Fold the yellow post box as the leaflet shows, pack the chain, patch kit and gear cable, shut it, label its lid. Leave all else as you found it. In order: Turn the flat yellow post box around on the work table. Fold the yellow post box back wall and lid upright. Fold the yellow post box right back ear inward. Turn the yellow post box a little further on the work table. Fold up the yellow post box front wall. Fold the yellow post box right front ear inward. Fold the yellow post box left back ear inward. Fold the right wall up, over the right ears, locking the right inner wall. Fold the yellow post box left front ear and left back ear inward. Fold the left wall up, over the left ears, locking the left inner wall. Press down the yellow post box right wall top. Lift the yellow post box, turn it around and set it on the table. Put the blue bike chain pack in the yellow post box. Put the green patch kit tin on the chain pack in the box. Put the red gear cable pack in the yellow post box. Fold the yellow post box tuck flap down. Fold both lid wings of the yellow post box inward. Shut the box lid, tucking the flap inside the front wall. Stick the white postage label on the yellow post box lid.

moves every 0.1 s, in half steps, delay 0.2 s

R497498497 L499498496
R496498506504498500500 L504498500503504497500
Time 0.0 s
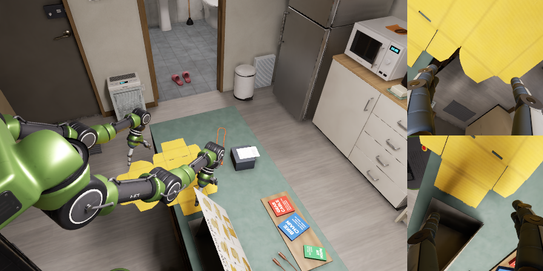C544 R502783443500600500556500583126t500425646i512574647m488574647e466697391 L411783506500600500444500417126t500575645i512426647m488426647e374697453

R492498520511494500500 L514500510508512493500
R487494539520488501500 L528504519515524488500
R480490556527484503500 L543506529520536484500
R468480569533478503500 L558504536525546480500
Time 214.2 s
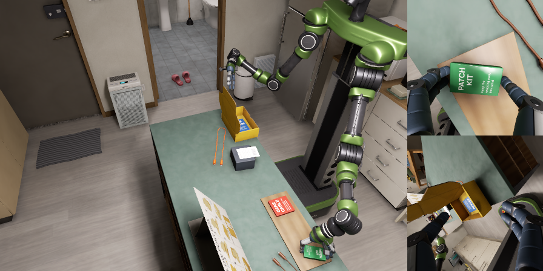C544 R543767647494572430527568568095t500443646i512556647m488556647e622767657 L619803379498599485401500517089t500554645i512449646m488445646e667743466

Lt500501500m500507501
Lm500507501
Lt500502499
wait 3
Lt500498500i500502500m500502500
Lt500494501i500505501m500505501
Lt500490501i500508501m500508501
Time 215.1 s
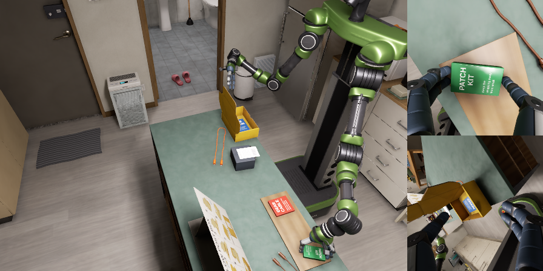C544 R543767647494572430527568568095t500443646i512556647m488556647e622767657 L619803379498599485401501517089t500555645i512451646m488448646e667743466

Lt500489501i500509501m500511501
Li500510500
Li500511500m500511500
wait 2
L499476503
L500450504
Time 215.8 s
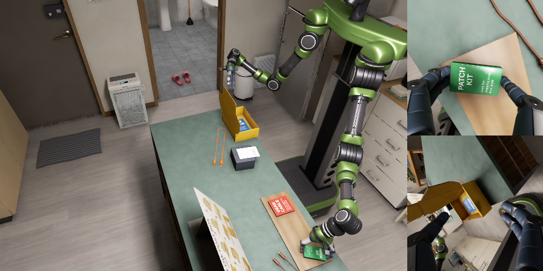C544 R543767647494572430527568568095t500443646i512556647m488556647e622767657 L619803379498599485401501517086t500553646i512450647m488449646e667743466

L497418516499502503500
L492406537498506501500
L482420577500514500500
L470448615500522500500
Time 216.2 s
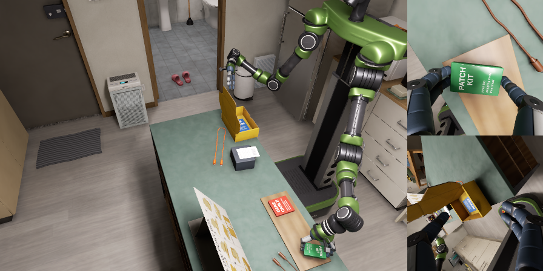C544 R543767647494572431527568568095t500443646i512556647m488556647e622767657 L618792381497599484402500518086t500553646i512451647m488451646e667745468

L461472644502528499500
L459484654502530499500
L458488658502530499500
L458490658502530499500
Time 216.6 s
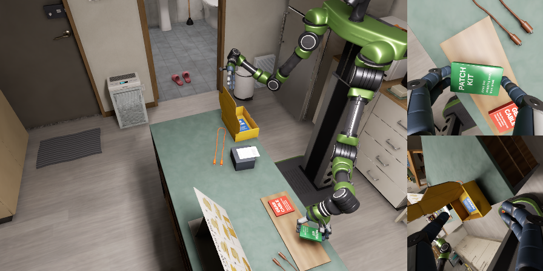C544 R543767647494572431527568568095t500443646i512556647m488556647e622767657 L613785400495599485405500530086t500553646i512451647m488451646e667756480

L458490658502530499500
L457490656502532499500
L459490656503532501500
L459490656503532501500
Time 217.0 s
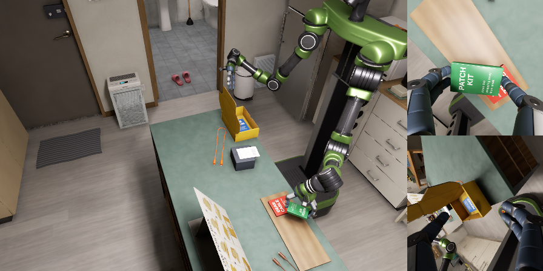C544 R543767647494572431527568568095t500443646i512556647m488556647e622767657 L606783426493599486411501546086t500553646i512451647m488451646e667764495

L459490656503530501500
L457490656502530499500
L457490654500530500500
L457490654500530500500
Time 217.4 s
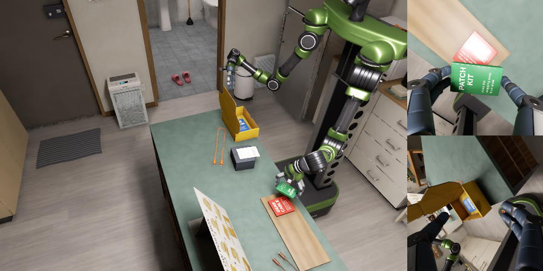C544 R543767647494572430527568568095t500443646i512556647m488556647e622767657 L598782453490599487422500562086t500553646i512451647m488451646e668769507

L459490656503532501500
L459490656503532501500
L459490654503532501500
L459490654502530499500
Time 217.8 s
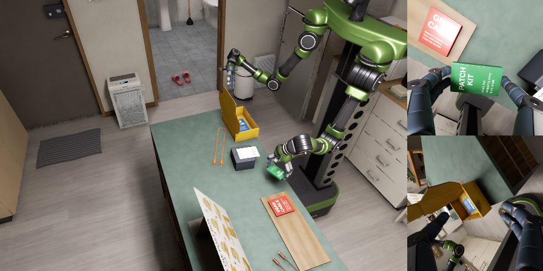C544 R543767647494572430527568568095t500443646i512556647m488556647e622767657 L591780480489599489434501575086t500553646i512451647m488451646e668771517

L459490654502530499500
L459490654503530501500
L459490654503530501500
L458490652503528501500
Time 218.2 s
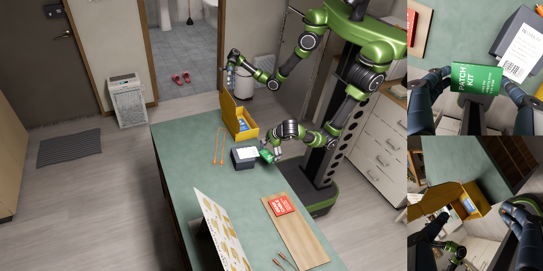C544 R543767647494572430527568568095t500443646i512556647m488556647e622767657 L583779507487599491449501586086t500553646i512451647m488451646e666771523

L457492650501524502500
L457492648501518502500
L458494646503512501500
L457496644502508499500
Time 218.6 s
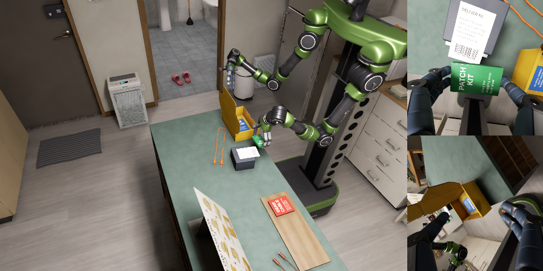C544 R543767647494572430527568568095t500443646i512556647m488556647e622767657 L575777533486599493463501593086t500553646i512451647m488451646e660770529

L456498642
L456500642
L458504639
L458508635
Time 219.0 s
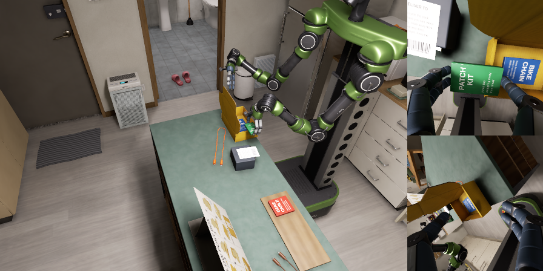C544 R543767647494572430527568568095t500443646i512556647m488556647e622767657 L568777558486599494467501595086t500553646i512451647m488451646e653767537

L463526618
L469546597
L479566565
L487578539
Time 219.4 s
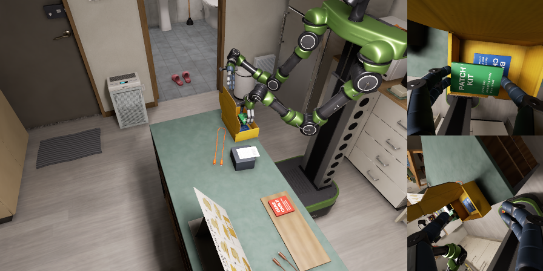C544 R543767647494572430527568568095t500443646i512556647m488556647e622767656 L560781583487599494468501595086t500553646i512451647m488451646e647763546

L494580519
L497576510
L500562504
L501550502501500502500
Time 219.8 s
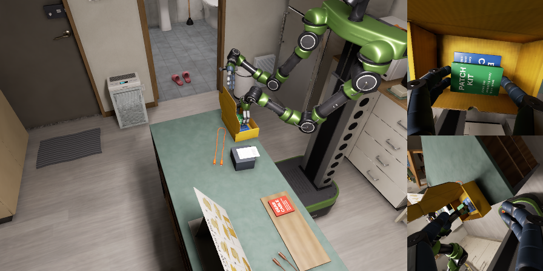C544 R543767647494572430527568568095t500443646i512556647m488556647e622767656 L557794588486599495467501595086t500553646i512451647m488451646e649764547

L502530499
hold
hold
hold
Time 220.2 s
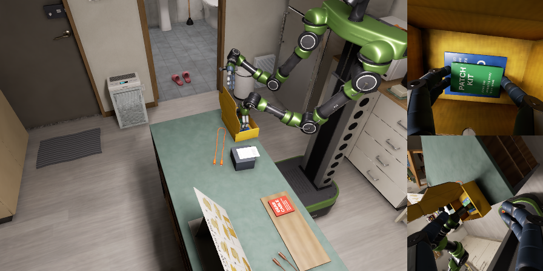C544 R543767647494572430527568568095t500443646i512556647m488556647e622767656 L557801589486599495467500595086t500553646i512451647m488451646e650765547

L502498499
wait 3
Lt500492500i500508500m500506501
Lt500497500i500503500m500503500
Lt500501500i500499500m500499500
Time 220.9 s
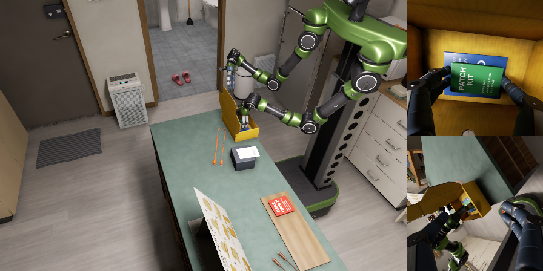C544 R543767647494572430527568568095t500443646i512556647m488556647e622767656 L557801589486599495467501595086t500554646i512451647m488451646e650765547

Lt500502500i500498500m500498500
Lt500503500i500497500m500497500
Lt500504500i500496500m500495500
Lt500510500i500488500m500486500
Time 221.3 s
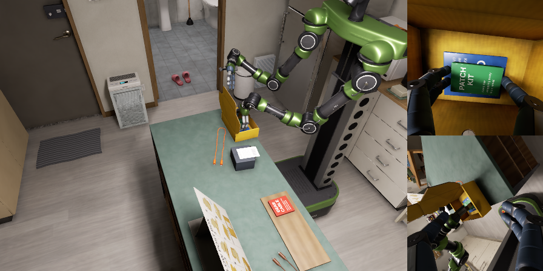C544 R543767647494572430527568568095t500443646i512556647m488556647e622767656 L557801589486599495467500595091t500557646i512449647m488449646e650765547

Lt500513500i500484500m500480499
Lt500509500i500487500m500480498
Lm500493500
Lt500501500m500501501
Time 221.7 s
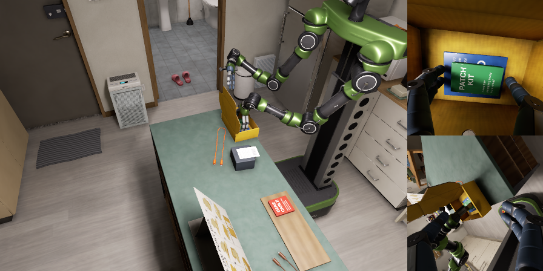C544 R543767647494572430527568568095t500443646i512556647m488556647e622767656 L557801589486599495467500595120t500569646i512434647m488430646e651765546

Li500499500
hold
L501482497m500502500
L503460497
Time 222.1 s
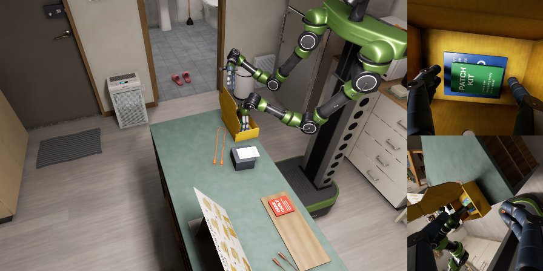C544 R543767647494572430527568568095t500443646i512556647m488556647e622767656 L557801589486599495467500595122t500570646i512431647m488430647e651765546

L501428497
L503404497
L509392479500498500500
L517396453500494500500
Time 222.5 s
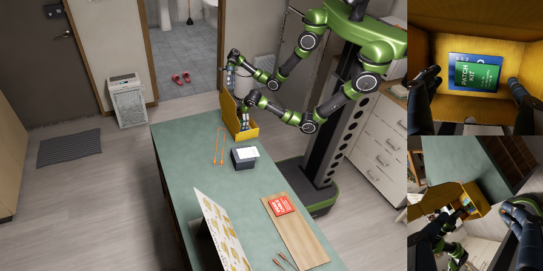C544 R543767647494572430527568568095t500443646i512556647m488556647e622767656 L557791588485599495468500595121t500570646i512431647m488432647e648764547

L528424415500488500500
L536456382500484500500
L542482361499482498500
L546492353499482498500
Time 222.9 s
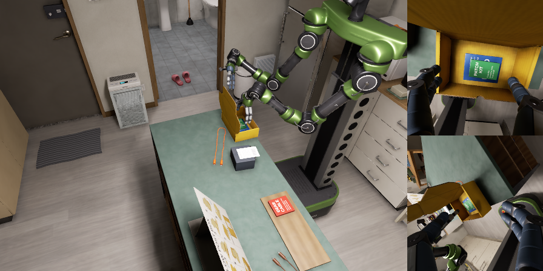C544 R543767647494572430527568568095t500443646i512556647m488556647e622767656 L561776574485599494461500592121t500570646i512431647m488432647e648764544

L546496353500482500500
L546498353500480500500
L543498352498476501500
L543500352497472499500
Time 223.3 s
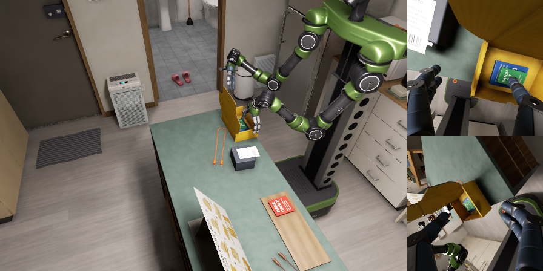C544 R543767647494572430527568568095t500443646i512556647m488556647e622767656 L568776551486599493452499588121t500570646i512431647m488432647e656768535

L541502351497466499500
L539504351499460498500
L537508352499454498500
L535510351500448500500
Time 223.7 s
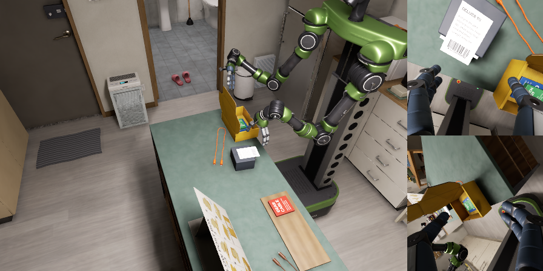C544 R543767647494572430527568568095t500443646i512556647m488556647e622767657 L575776526488599491437500577121t500570646i512431647m488432647e663771528

L535512351498444501500
L534514349498440501500
L532514350497440499500
L532514350497440499500
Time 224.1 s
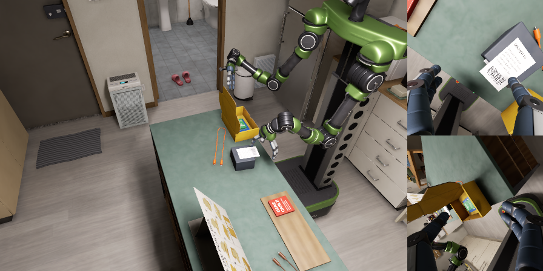C544 R543767647494572430527568568095t500443646i512556647m488556647e622767657 L581779497492599487413499549121t500570646i512431647m488432647e667772523

L532512350498440501500
L532512350498440501500
L532514350498440501500
L530514350497440499500
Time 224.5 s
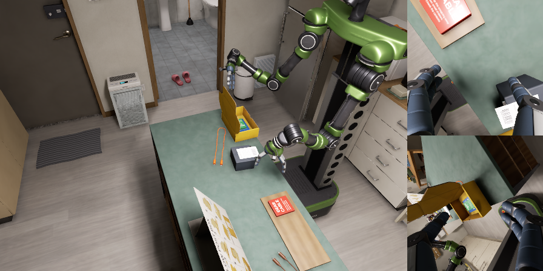C544 R543767647494572430527568568095t500443646i512556647m488556647e622767657 L586781474497599486402500520121t500570646i512431647m488432647e668771518

L530512355497442499500
L528512362498444501500
L525510382498454501500
L519508408498464501500
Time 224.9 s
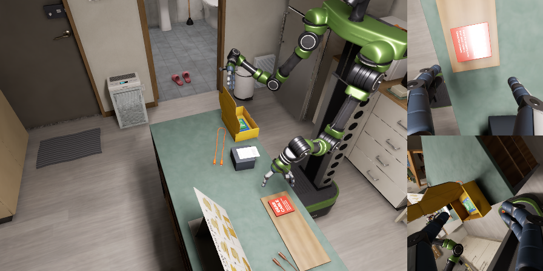C544 R543767647494572430527568568095t500443646i512556647m488556647e622767657 L591783449503599486401500485121t500570646i512431647m488432647e665769510

L513504442498478501500
L507500472498488501500
hold
hold
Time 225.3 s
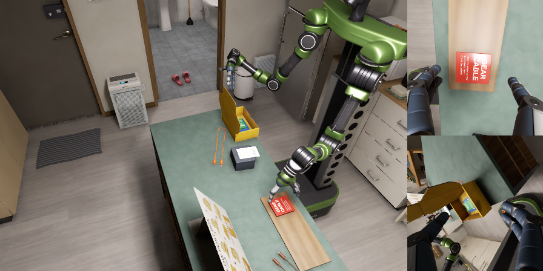C544 R543767647494572430527568568095t500443646i512556647m488556647e622767657 L594784437505599486405500469121t500570646i512431647m488432647e663767505

hold
L501516502t500502500i500498500m500497500
L503534501
L504556505500498500500t500502500i500498500
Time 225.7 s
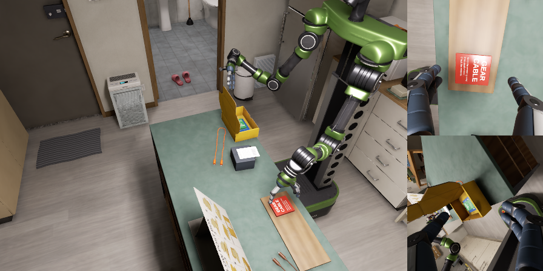C544 R543767647494572430527568568095t500443646i512556647m488556647e622767657 L594785437505599485405500469122t500570646i512431647m488431647e664767505

L504564505
L504562505
L503556503
L503548501
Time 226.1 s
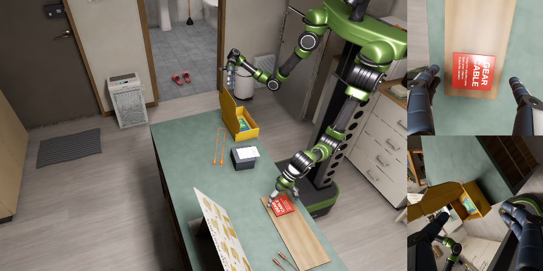C544 R543767647494572430527568568095t500443646i512556647m488556647e622767657 L594795437505599486405500468126t500572645i512429647m488429647e666769508

L502542499
L502528499
hold
hold
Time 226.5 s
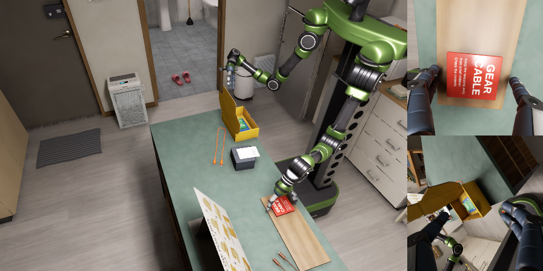C544 R543767647494572430527568568095t500443646i512556647m488556647e622767657 L594803438505599486405500468126t500572645i512429647m488429647e668769510

L503500501
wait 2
Lt500495500i500505500m500505500
hold
Lt500495500i500504500m500504500
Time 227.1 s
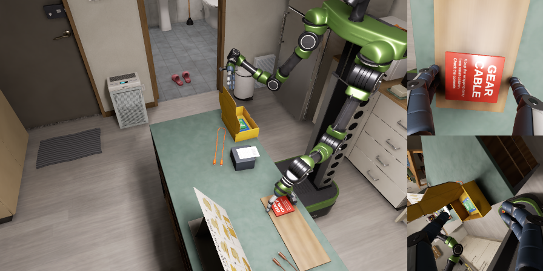C544 R543767647494572430527568568095t500443646i512556647m488556647e622767657 L594803438505599486405500468124t500571646i512430647m488430647e668769510

Lt500495500i500504500m500505500
Lt500495500i500504500m500505500
Lt500496500i500504500m500505500
Lt500496500i500504500m500505500
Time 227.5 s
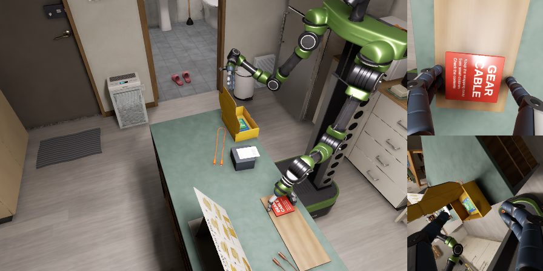C544 R543767647494572430527568568095t500443646i512556647m488556647e622767657 L594803438505599486405500468111t500564646i512436647m488436647e668769510

Lt500496500i500504500m500505500
Lt500496500i500504500m500505500
Lt500496500i500504500m500506501
Lt500496500i500504500m500506501
Lt500496500i500504500
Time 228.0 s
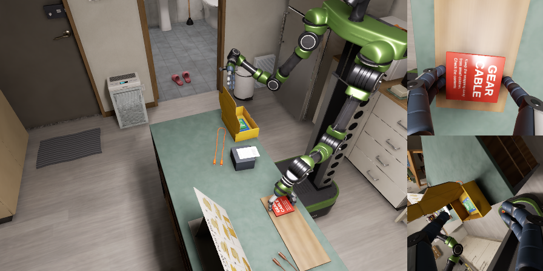C544 R543767647494572430527568568095t500443646i512556647m488556647e622767657 L594803438505599486405500468101t500559646i512441647m488440646e668769510

Lt500501500i500499500m500505500
Lm500505500
Lt500499500i500501500m500501500
Lt500493501i500504501m500502501
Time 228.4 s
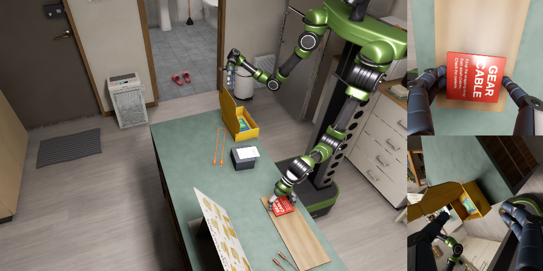C544 R543767647494572430527568568095t500443646i512556647m488556647e622767657 L594803438505599486405500468099t500558646i512442647m488442646e668769510

Lt500489500i500507500m500505501
L502500499t500488501i500509501m500508502
Lm500509501
Li500510501m500510501
Lt500490500
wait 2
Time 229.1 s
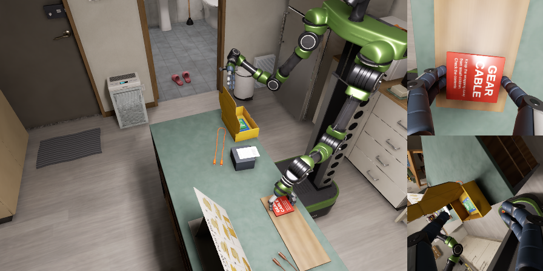C544 R543767647494572430527568568095t500443646i512556647m488556647e622767657 L594803438505599486405500468095t500554646i512443647m488443647e668769510

L502478499
L501452502
L500422511498506501500
L496408529500514500500
L489418568500530500500
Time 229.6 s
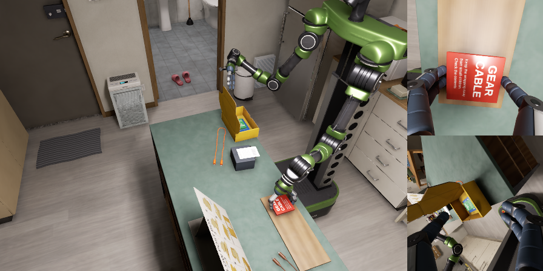C544 R543767647494572430527568568095t500443646i512556647m488556647e622767657 L594797438505599485405500468095t500554645i512443647m488443647e667769509

L481442605500546500500
L478466632500560500500
L476478643500566500500
L475482646502568499500
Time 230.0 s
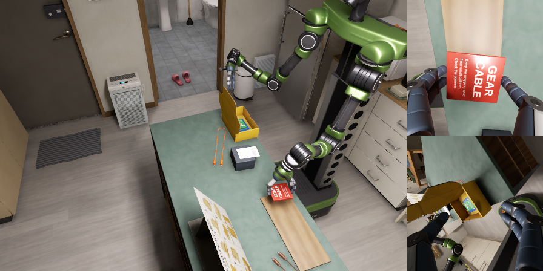C544 R543767647494572430527568568095t500443646i512556647m488556647e622767657 L591785453501599484400500491095t500554645i512443647m488443647e667770512

L476484648502566499500
L475486646502566499500
L475486646502568499500
L473484646502568499500
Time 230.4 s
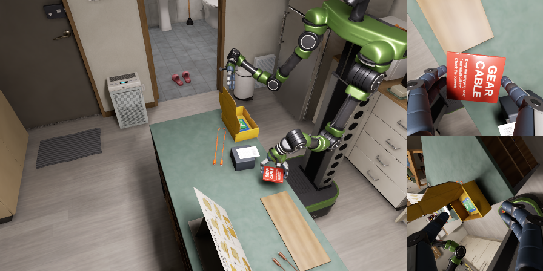C544 R543767647494572430527568568095t500443646i512556647m488556647e622767657 L586782478495599484405500530095t500554645i512443647m488443647e669772519

L475484646502568499500
L475484646503566501500
L475486646503566501500
L473486646502566499500
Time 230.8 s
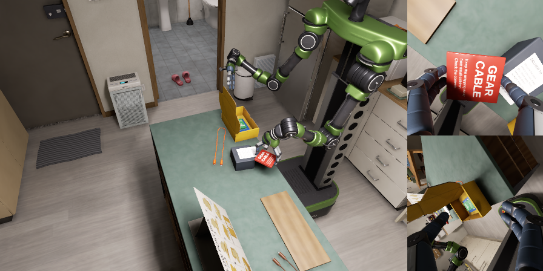C544 R543767647494572430527568568095t500443646i512556647m488556647e622767657 L581780503490599487424501565095t500554645i512443647m488443647e668772524

L471486647502564499500
L469488648504556499500
L469490646504546499500
L465492643502532499500
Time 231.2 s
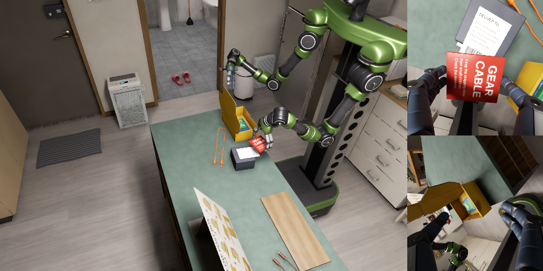C544 R543767647494572430527568568095t500443646i512556647m488556647e622767657 L576778528486599492453501588095t500554645i512443647m488443647e663771528

L462496640503520501500
L459498639
L459500637
L458500635
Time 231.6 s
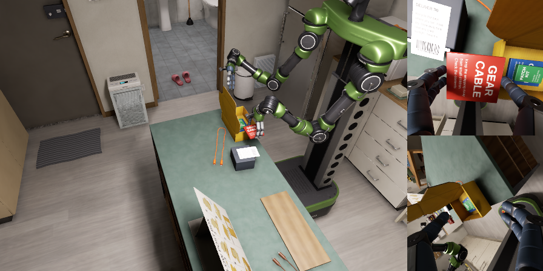C544 R543767647494572430527568568095t500443646i512556647m488556647e622767657 L569777553486599494467501594095t500554645i512443647m488443647e656768534

L459502632
L462514623
L467528608
L476550579
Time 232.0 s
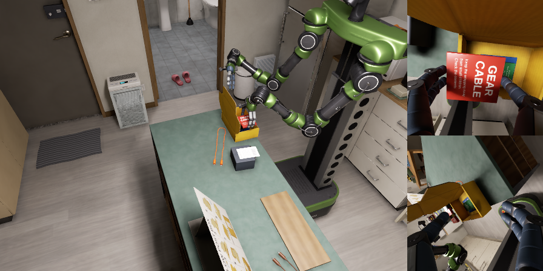C544 R543767647494572430527568568095t500443646i512556647m488556647e622767656 L561778578486599495467500595095t500554645i512443647m488443647e649764543

L483566551
L491574527
L497570514
L500558506
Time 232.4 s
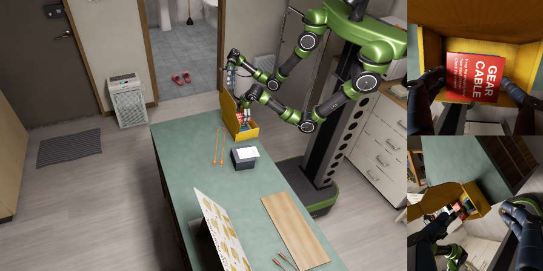C544 R543767647494572430527568568095t500443646i512556647m488556647e622767656 L558788588486599495467500594095t500554645i512443647m488443647e648763547

L501544502
L502528499
hold
hold
